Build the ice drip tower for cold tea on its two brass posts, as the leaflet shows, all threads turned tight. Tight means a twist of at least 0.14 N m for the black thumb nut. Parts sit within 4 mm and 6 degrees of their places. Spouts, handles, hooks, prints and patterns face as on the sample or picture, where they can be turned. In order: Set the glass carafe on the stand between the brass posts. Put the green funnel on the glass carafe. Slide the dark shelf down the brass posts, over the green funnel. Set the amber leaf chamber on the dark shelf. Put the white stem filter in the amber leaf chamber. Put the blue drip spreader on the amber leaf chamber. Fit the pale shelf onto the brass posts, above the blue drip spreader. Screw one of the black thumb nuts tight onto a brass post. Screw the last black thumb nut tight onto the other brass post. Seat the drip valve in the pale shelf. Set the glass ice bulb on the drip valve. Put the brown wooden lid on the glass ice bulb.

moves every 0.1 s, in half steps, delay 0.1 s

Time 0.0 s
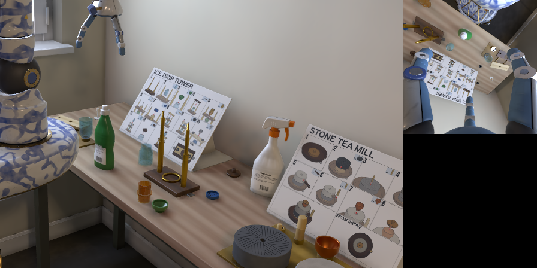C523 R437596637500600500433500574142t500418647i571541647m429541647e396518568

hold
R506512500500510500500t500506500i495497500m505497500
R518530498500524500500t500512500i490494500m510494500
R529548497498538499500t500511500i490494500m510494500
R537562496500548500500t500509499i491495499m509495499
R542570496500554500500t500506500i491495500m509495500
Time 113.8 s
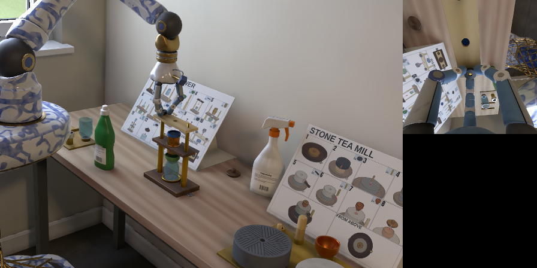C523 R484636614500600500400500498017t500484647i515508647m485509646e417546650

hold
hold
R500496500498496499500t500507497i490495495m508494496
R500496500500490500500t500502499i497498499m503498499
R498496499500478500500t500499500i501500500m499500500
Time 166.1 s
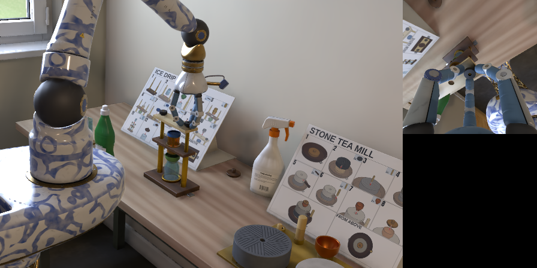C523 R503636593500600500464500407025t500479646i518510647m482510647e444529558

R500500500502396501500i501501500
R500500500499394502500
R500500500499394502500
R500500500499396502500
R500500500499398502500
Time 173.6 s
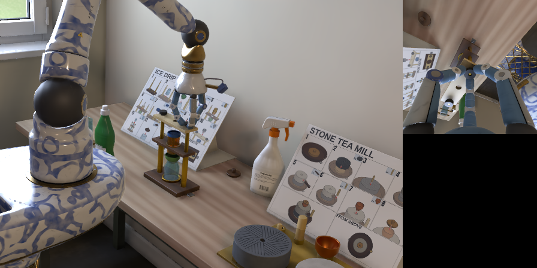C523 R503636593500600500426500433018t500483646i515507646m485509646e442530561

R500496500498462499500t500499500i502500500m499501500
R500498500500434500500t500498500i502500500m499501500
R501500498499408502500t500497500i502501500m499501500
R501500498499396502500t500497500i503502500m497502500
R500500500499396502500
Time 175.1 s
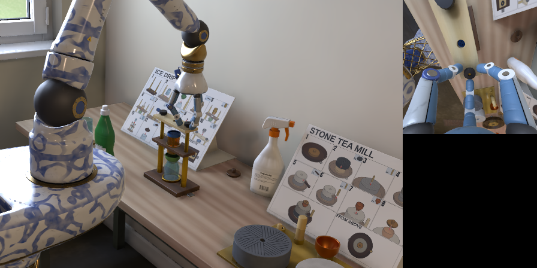C523 R503636593500600500600500504031t500476647i520512647m480512647e453527549

R500500500500396500500
R500500500499398502500
R500500500499396502500
R500500500500396500500
R500500500500396500500
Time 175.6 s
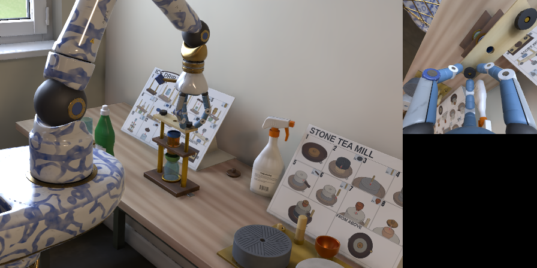C523 R503636593500600500553500585031t500476647i520512647m479512647e456526546

R498500499499396502500
R500500500499396502500
R500500500500396500500
R500500500500398500500e505500493
R500498500500394500500
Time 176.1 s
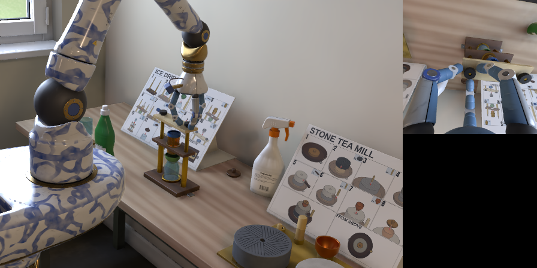C523 R503636593500600500459500591031t500476647i520512647m479512647e459526543

R500498500500394500500
R500500500499398502500
R500500500499396502500
R500500500500396500500
R498500499502396501500
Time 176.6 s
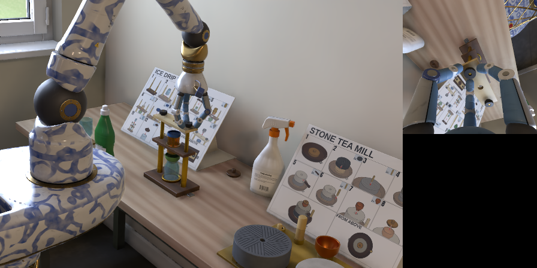C523 R503636593500600500401500517031t500476647i520512647m479512647e462527541

R498500499502398501500
R500500500500416500500
R500500500500438500500
R500500500500466500500
hold
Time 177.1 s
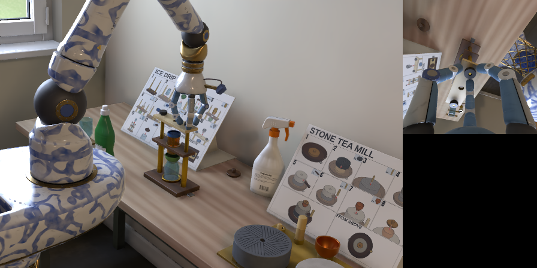C523 R503636593500600500421500439031t500476647i520512647m479512647e465527538

hold
R500498500500504500500t500504500i497498500m503498500
R500498500500510500500t500506500i495497500m505497500
R500500500500522500500t500506500
R500500500500538500500t500506500i495497500m505497500
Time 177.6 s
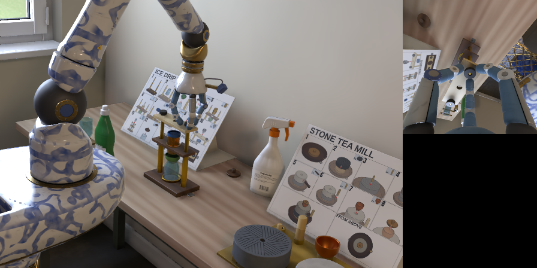C523 R503636593500600500422500438026t500480647i518510647m482511647e465527538

R500500500500568500500t500501500i495497500m505497500
R500500500500596500500i499500499m505497499
R500500500500606500500t500505498i495498498m503497498
R500500500500608500500t500509496i491497495m507495495
R501500498500610500500t500512495i486494494m510493494
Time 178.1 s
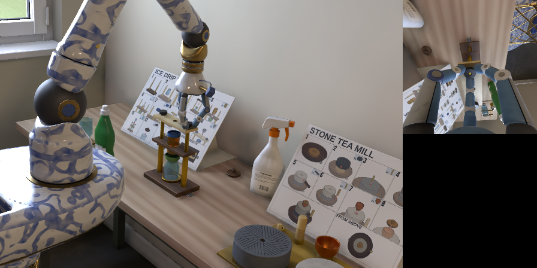C523 R503636593500600500400500501019t500482647i516508647m486509647e463527540

R500500500500610500500i487494494m510493494
R500500500498608499500
R500498500498610499500t500510496m510492494
R500498500500608500500
R500500500501608498500
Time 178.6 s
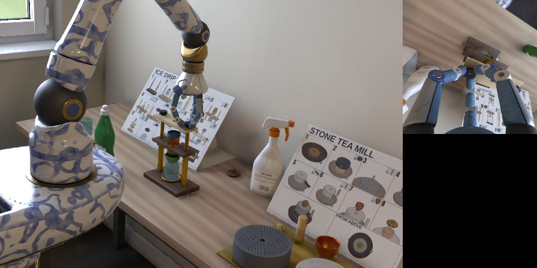C523 R503636593500600500441500581017t500484647i515508647m486509646e460527543

R500500500501610498500
R500498500500610500500
R500498500500610500500
R500500500501608498500e483500517
R500500500501610498500
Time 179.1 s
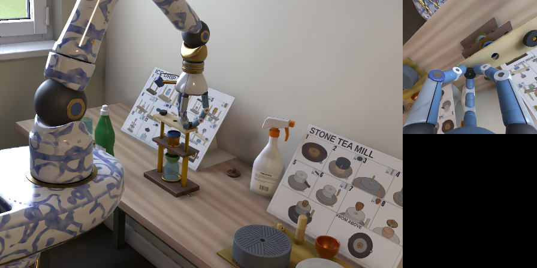C523 R503636593500600500547500588017t500484647i515508647m486508646e457526546

R500498500500608500500
R500498500500608500500
R500500500501610498500
R500500500501610498500
R500498500500608500500
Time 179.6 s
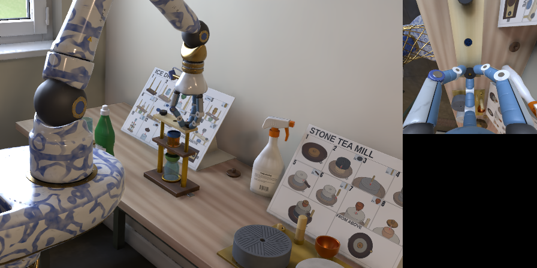C523 R503636593500600500599500516017t500484647i515508647m486508646e453527550

R502498501500610500500
R500498500501610498500
R501498498501610498500
R501498498501610498500
R500498500500610500500
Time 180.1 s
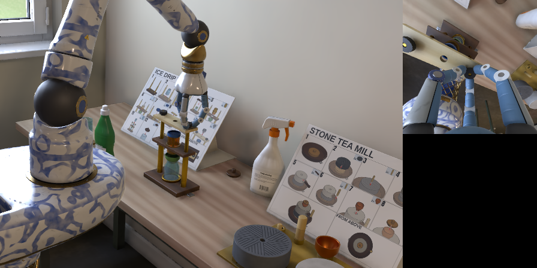C523 R503636593500600501558501418017t500484647i515508647m486508647e449527553

R500498500500608500500
R500498500499608497500
R500498500499606497500
R501498498500586500500
R501498498500562500500
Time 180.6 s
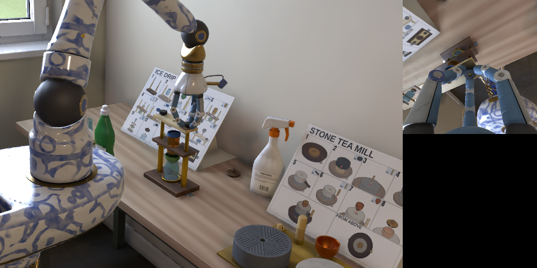C523 R503636593500600500469500405017t500484647i515508647m485508647e444529558

R500498500500534500500
Rt500507496i493496496m507495496
hold
Rm508494496
hold
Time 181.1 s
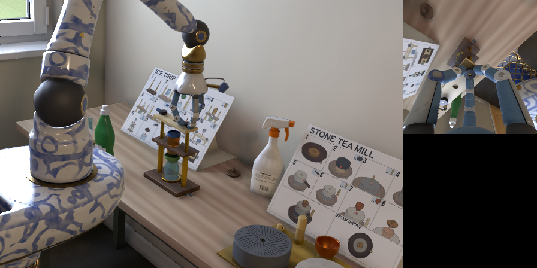C523 R503636593500600500435500424018t500484647i515508647m485508647e443530560

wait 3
R501498498500496500500t500506498i494496497m506496497
R501498498500490500500t500502499i498499499m502499499
R500498500500478500500t500499500i501500500m499500500
R500498500500464500500t500499500i501501500m499501500
R500498500500434500500t500498500i502501500m499501500
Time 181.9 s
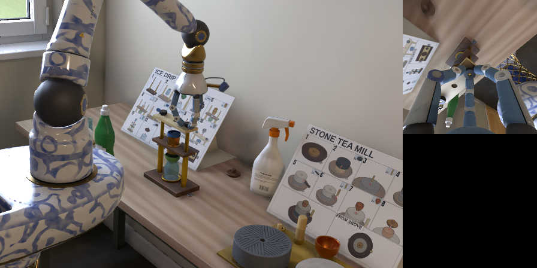C523 R503636593500600500442500418020t500482647i515509647m484509647e444530559

R500500500500406500500t500498500i502501500m499502500
R500500500500392500500t500495500i505502500m496503500
R500500500499392502500
R500500500499392502500
R500500500499392502500i501501500
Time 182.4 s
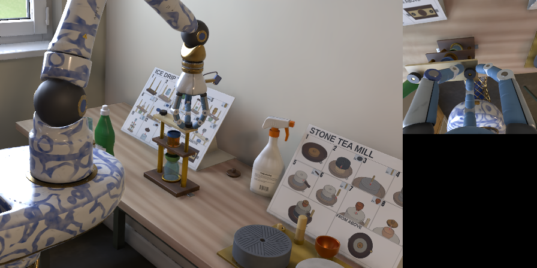C523 R503636593500600500521500402029t500477647i520511647m480511647e448528555

R501500498500390500500
R500500500500390500500
R500500500499390502500
R500500500499392502500
R500500500499390502500t500499499
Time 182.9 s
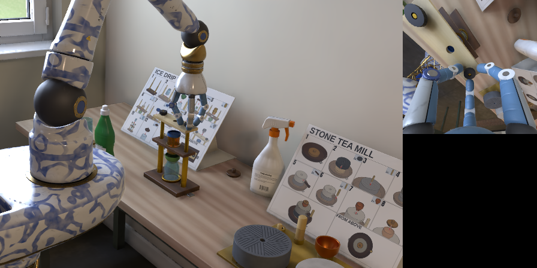C523 R503636593500600500594500467032t500477647i521512647m479512647e452527551

R500500500499390502500
R498500499499390502500i499497499
R497502497499390502500e507500492
R498500499499390502500
R502500501500390500500
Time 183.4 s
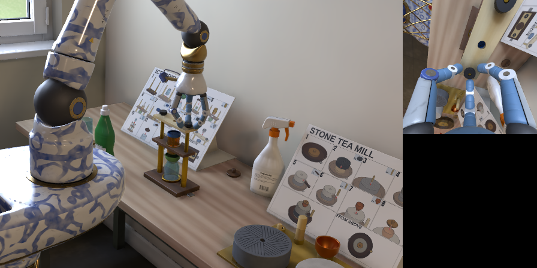C523 R503636593500600500577500564032t500476646i521512647m479512647e455527547

R502500501500390500500m502501499
R499500502499394502500m505502499
R498500506499412502500m507505499
R498498506502434501500m509508499
R495498507502464501500m511512499
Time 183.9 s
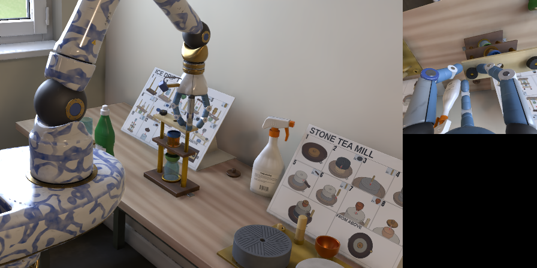C523 R504636592500600499493501600034t500476646i520512646m472502647e458527545

Rm512516499
Rm502504500
R501500498m498499501
hold
Rm498498500
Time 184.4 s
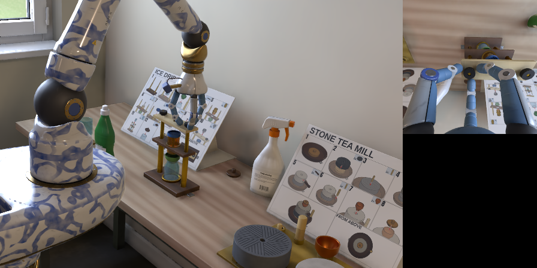C523 R503636593500600500478500597031t500476646i520512646m482514646e459526544

Rt500504500i496498500m504496500
Rm504497500
Ri496498500
Rt500504500i496498500m504497500
Rt500504501i496498500m504497500
